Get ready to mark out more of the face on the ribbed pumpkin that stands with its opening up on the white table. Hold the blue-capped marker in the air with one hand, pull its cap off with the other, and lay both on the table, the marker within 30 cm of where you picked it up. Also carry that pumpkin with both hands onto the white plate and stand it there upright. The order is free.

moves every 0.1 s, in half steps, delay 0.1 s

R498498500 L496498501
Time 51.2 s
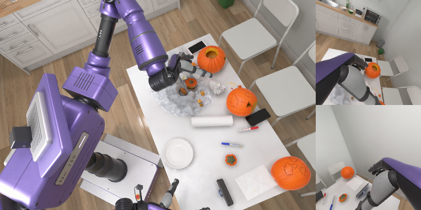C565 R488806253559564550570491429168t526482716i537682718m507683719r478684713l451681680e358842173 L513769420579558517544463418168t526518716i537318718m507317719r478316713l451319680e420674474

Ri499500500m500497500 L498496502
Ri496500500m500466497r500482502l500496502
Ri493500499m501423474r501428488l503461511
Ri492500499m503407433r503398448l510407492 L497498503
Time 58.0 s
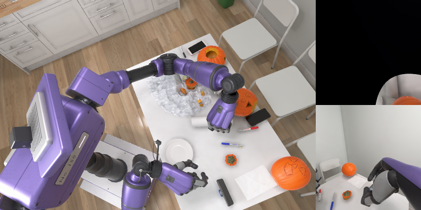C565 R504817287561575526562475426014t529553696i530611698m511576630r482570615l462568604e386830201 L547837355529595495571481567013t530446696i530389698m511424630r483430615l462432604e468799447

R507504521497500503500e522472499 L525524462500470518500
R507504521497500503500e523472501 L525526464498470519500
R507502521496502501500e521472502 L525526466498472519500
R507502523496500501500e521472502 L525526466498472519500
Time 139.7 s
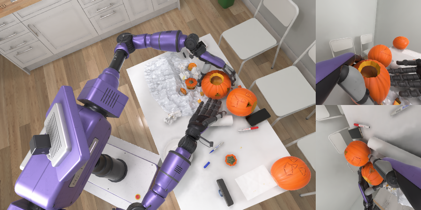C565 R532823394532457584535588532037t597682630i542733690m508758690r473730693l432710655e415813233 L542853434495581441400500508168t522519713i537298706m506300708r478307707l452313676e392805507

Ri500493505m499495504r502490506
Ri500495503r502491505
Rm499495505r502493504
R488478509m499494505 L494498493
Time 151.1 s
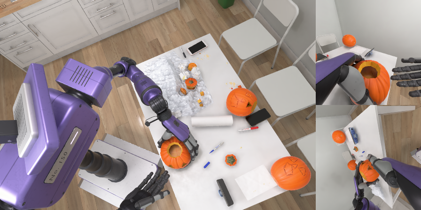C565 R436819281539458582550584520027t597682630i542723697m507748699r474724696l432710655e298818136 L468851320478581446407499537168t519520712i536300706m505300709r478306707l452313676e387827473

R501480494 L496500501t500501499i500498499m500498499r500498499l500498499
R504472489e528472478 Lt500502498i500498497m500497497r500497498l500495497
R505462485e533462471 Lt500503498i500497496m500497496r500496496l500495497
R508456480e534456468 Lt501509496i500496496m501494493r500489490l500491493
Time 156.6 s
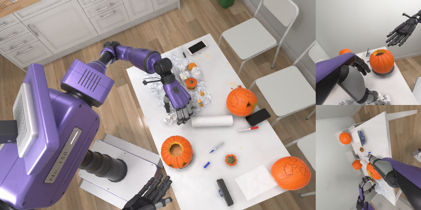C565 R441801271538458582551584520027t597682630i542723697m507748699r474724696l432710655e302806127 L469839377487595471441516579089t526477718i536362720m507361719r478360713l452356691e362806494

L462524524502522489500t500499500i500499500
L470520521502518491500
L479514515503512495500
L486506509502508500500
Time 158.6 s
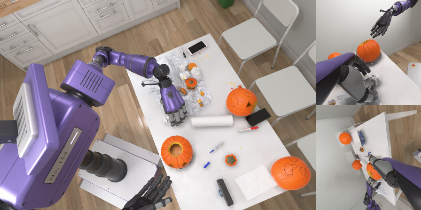C565 R441801271539458582550584520027t597682630i542723697m507748699r474724696l432710655e302806127 L461864383492596474458520588087t526475718i536362720m507361719r478360713l452356691e350810489

hold
Lt500492500i500509500m500508500r500508500l500508500
Lt500488500i500512500m500512500r500512500l500511500
Lt500489500i500512500m500512500r500512500l500511500
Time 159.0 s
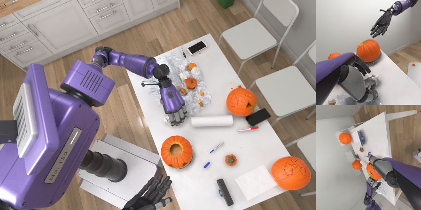C565 R441801271539458582550584520027t597682630i542723697m507748699r474724696l432710655e302806127 L461864383493596475458520588073t526468718i536369720m507369719r478367713l452364691e350810489

Lt500490500i500513500m500512500r500512500l500511500
Lt500491500i500513500m500512500r500512500l500511500
Lt500490500i500513500m500512500r500512500l500511500
Lt500490500i500513500m500512500r500512500l500512500
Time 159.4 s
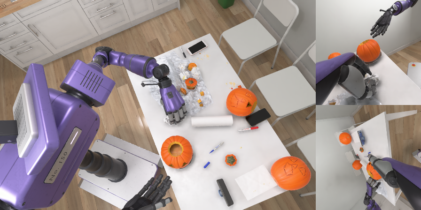C565 R441801271539458582550584520027t597682630i542723697m507748699r474724696l432710655e302806127 L461864383493596475458520588045t527456718i536386720m507384719r478382713l452378691e350810489

Lt500489500i500511500m500512500r500512500l500512500
Lt500489500i500506500m500505500r500510500l500511500
Lt500490500i500504500m500505500r500505500l500506500
Lt500498499i500504499m500502499r500508500l500509500
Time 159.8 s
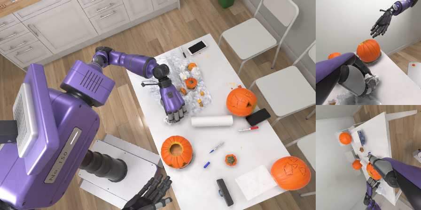C565 R441801271539458582550584520027t597682630i542723697m507748699r474724696l432710655e302806127 L461864383493596475458520588022t527443718i536396720m507394719r478395713l452391691e350810489

Lt499498500i500501500m500503500r500501500l500501500
Lt500497499i500503499m500501500r500505500l500505500
Lt500492498i500504499r500503500
Lt501489497i500506498m500502499r500504500l500504500
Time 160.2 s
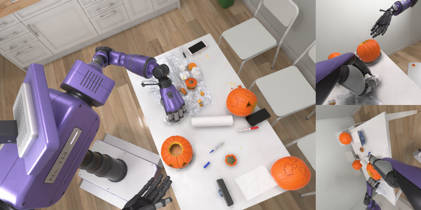C565 R441801271539458582550584520027t597682630i542723697m507748699r474724696l432710655e302806127 L461864383493596475458520588014t527438717i536400719m507397719r478401713l451397691e350810489

Lt500493498i500503499
Lt500498500
Lt500502501i500499501
Lt500503501r500501500l500501500
Lt500503501
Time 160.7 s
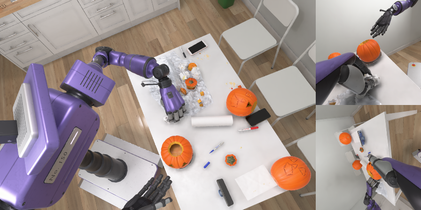C565 R441801271539458582550584520027t597682630i542723697m507748699r474724696l432710655e302806127 L461864383493596475458520588008t527434716i536402719m507399718r478403713l451399691e350810489

Lr500502500l500502500
Lt499502501m500500501
Lt500502501
L498496500i500499500
L498488500r500501500
L498474500i500500501l500501500
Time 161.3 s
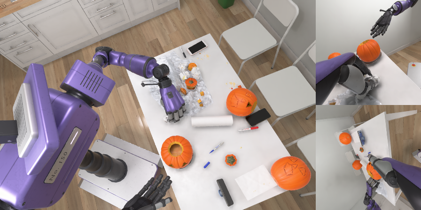C565 R441801271538458582550584520027t597682630i542723697m507748699r474724696l432710655e302806127 L461863383493596475458520588011t527437717i536401719m507398719r478404713l451401691e350810490

L498458500
L498442500i500501500m500501500
L498428500t500499500r500501500
L505422503500498500500
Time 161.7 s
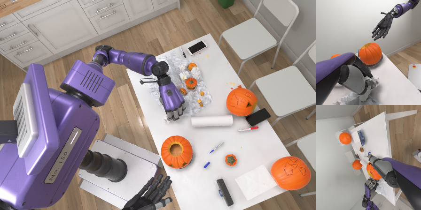C565 R441801271538458582551584520027t597682630i542723697m507748699r474724696l432710655e302806127 L461851383493596474457520588010t527437717i536402719m507399719r478405713l451402691e351807492

L515428511500494502500
L528442518498486502500
L547458529498478502500l500501500
L561474538498470500500
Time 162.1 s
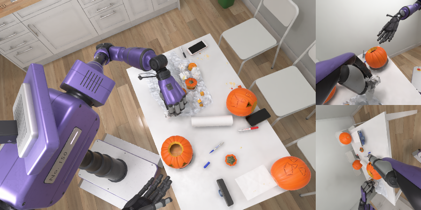C565 R441801271538458582551584520027t597682630i542723697m507748699r474724696l432710655e302806127 L467839386496596474448520583010t527436717i536402719m507399719r478406713l451402691e354806493

L576488547500464500500i500501500
L585496551500458500500m500501500
L589498555500456498500
L587498555501456496500
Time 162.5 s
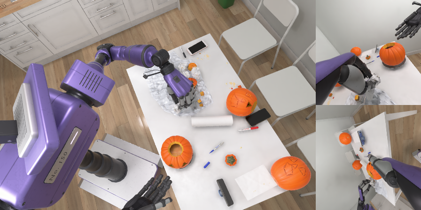C565 R441801271539458582550584519027t597682630i542723697m507748699r474724696l432710655e302806127 L485837397501596473426519565009t527437718i536403719m507400719r478406713l451403691e356808492

L587496553501456496500
L587496553501456496500
L589498555503456495500
L589498553503456493500
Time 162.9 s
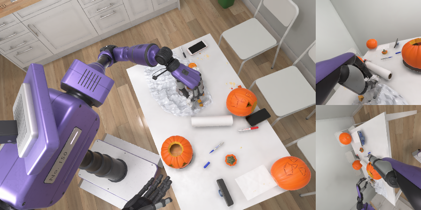C565 R441801271539458582550584519027t597682630i542723697m507748699r474724696l432710655e302806127 L505837408509596475409518538009t527437718i536403719m507400719r478406713l451403691e362811490

L589496551503454493500
L587496553503454493500r500501500
L589496553503456495500
L589498553503456495500
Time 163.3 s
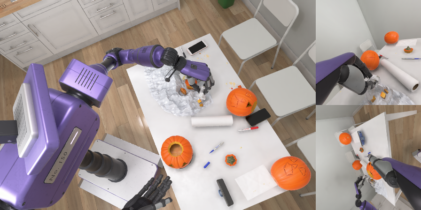C565 R441801271539458582550584519027t597682630i542723697m507748699r474724696l432710655e302806127 L524837419516596479402518507009t527437718i536403719m507400719r478407713l451403691e373816485

L589498551505456495500
L579504546505460495500
L570512540503466495500
L554528531503474495500
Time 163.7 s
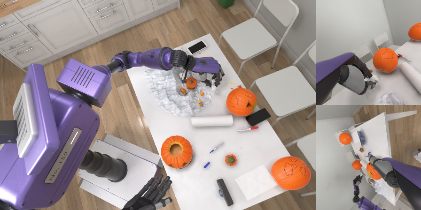C565 R441801271539458582550584519027t597682630i542723697m507748699r474724696l432710655e302806127 L542839429521597486404518479009t527437718i536403719m507400719r478407713l451403691e387820480

L535544521503482493500
L519558512503488493500
L505568505
L500568502
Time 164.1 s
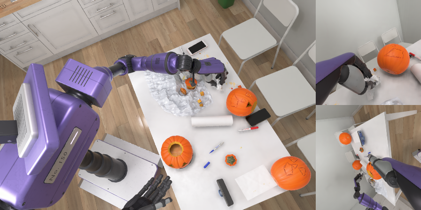C565 R441801271539458582550584520027t597682630i542723697m507748699r474724696l432710655e302806127 L548850432523597489406519470009t527437718i536403719m507400719r478407713l451403691e388825474

L496564501
L496550501e501514484
L496538499
L496524501
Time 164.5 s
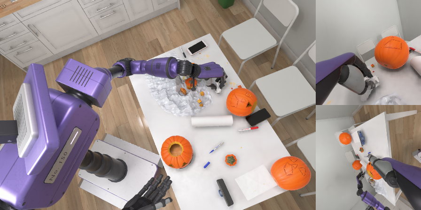C565 R441801271539458582550584520027t597682630i542723697m507748699r474724696l432710655e302806127 L548861432524596489407520471009t527437718i536403719m507400719r478407713l451403691e384828472

L498514500
hold
hold
hold
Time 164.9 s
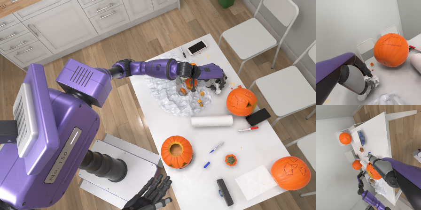C565 R441801271539458582550584520027t597682630i542723697m507748699r474724696l432710655e302806127 L548863432525596489407521470009t527437718i536403719m507400719r478407713l451403691e383829471

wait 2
Lt500503500i500496500m500497500r499495501l500496501
Lt499518501i501481502m499482501r500486501l496480502
Lt499533501i501464501m500473500r500467501l499464501
Lt500535500i500472500m500468500r501464500l500464500
Li499477498m500476499r501475499l501479499
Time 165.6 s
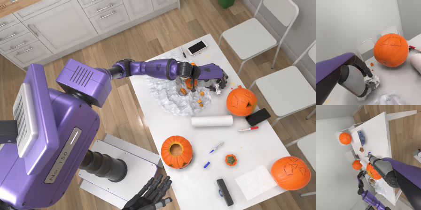C565 R441801271539458582550584520027t597682630i542723697m507748699r474724696l432710655e302806127 L548863432525596489407521470058t526461719i537376721m507378720r478382714l449374693e383829471

Li500489499r500484499l502487498
Li500493500
Lm500499500
Lr500498500
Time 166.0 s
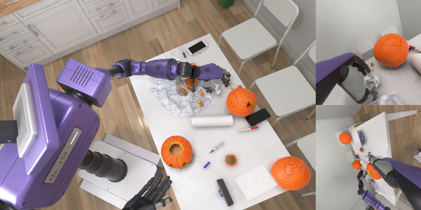C565 R441801271539458582550584520027t597682630i542723697m507748699r474724696l432710655e302806127 L548863432525596489407521470091t526477718i537360719m507360719r478360713l452356691e383829471

Lt500499500
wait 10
L496496501
L496492501
L498484502
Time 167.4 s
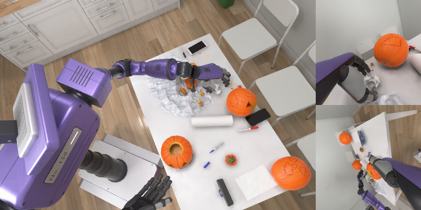C565 R441801271538458582550584520027t597682630i542723697m507748699r474724696l432710655e302806127 L548863432525596489407521470090t526476718i537360720m507360719r478359713l452355691e383829471

L498474502
L498460500
L498448500
L498436500
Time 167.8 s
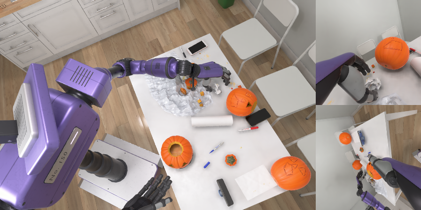C565 R441801271538458582551584520027t597682630i542723697m507748699r474724696l432710655e302806127 L548855432525596489407521470090t526476718i537360720m507360719r478359713l452355691e385827473

L496424501
L486414501
L471408498e541468520
L456412497e531468522
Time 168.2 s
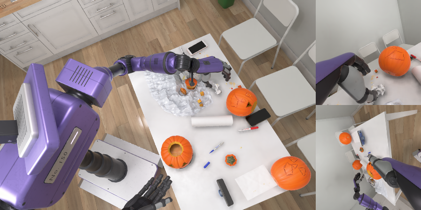C565 R441801271538458582551584520027t597682630i542723697m507748699r474724696l432710655e302806127 L545838432526596489407521470090t526476718i537360720m507360719r478359713l452355691e388823476

L448418497
L452432496
L464452495
L481474498
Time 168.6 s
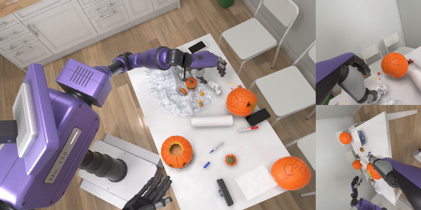C565 R441801271538457582551584520027t597682630i542723697m507748699r474724696l432710655e302805127 L536823432527596489407522470090t526476718i537360720m507360719r478359713l452355691e387821479

L492492500
hold
hold
hold
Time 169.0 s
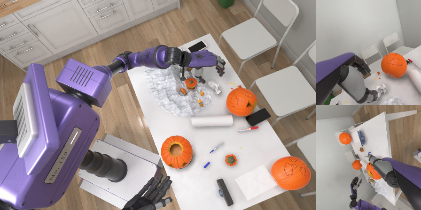C565 R441801271538458582550584520027t597682630i542723697m507748699r474724696l432710655e302806127 L535822431525596489407521470090t526476718i537360720m507360719r478359713l452355691e388820480

hold
hold
hold
hold
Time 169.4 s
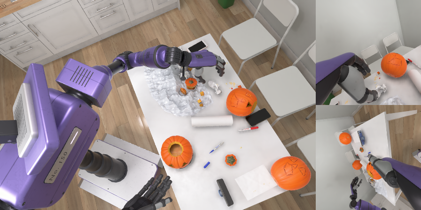C565 R441801271539458582550584520027t597682630i542723697m507748699r474724696l432710655e302806127 L535822431525596489407521470090t526476718i537360720m507360719r478359713l452355691e388819480

hold
hold
hold
hold
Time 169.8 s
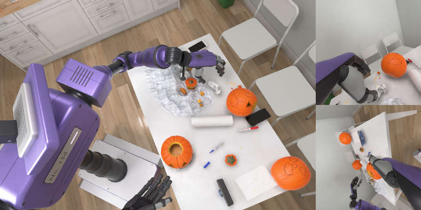C565 R441801271539458582550584520027t597682630i542723697m507748699r474724696l432710655e302806127 L535822431525596489407521470090t526476718i537360720m507360719r478359713l452355691e388819480

done
